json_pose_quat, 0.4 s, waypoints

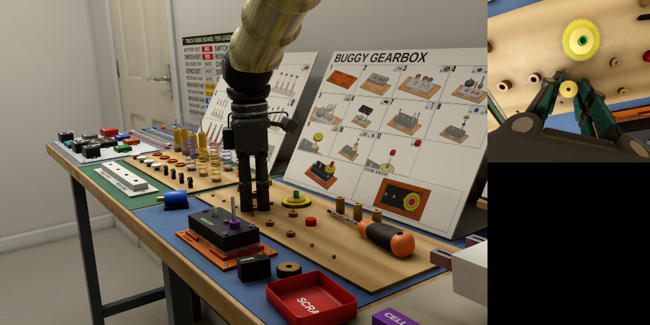R 858 -9 19, 0 1 -100, -76 -65 0, 31. Camera 213 -556 291, 73 64 -24, 65 -76 -6
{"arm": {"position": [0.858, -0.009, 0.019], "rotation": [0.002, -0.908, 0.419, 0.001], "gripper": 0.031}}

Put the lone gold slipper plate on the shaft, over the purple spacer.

{"arm": {"position": [0.856, -0.009, 0.054], "rotation": [0.002, -0.902, 0.431, 0.001], "gripper": 0.025}}
